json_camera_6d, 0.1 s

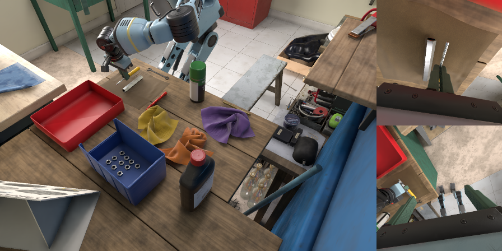R -446 -496 1048, 1 66 75, -60 -60 53, 110. L -283 -220 1138, 11 52 85, -82 -43 37, 4. Base. Camera 750, -1 -66 -75
{"right": {"position": [-0.446, -0.496, 1.048], "rotation": [-0.800, 0.455, -0.391, -0.600, -0.597, 0.532], "gripper": 0.110}, "left": {"position": [-0.283, -0.220, 1.138], "rotation": [-0.558, 0.738, -0.381, -0.823, -0.430, 0.371], "gripper": 0.004}, "base": [0.000, 0.000, 0.000]}

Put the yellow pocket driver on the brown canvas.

{"right": {"position": [-0.446, -0.496, 1.048], "rotation": [-0.800, 0.455, -0.391, -0.600, -0.597, 0.532], "gripper": 0.110}, "left": {"position": [-0.283, -0.217, 1.142], "rotation": [-0.557, 0.738, -0.380, -0.823, -0.430, 0.372], "gripper": 0.000}, "base": [0.000, 0.000, 0.000]}
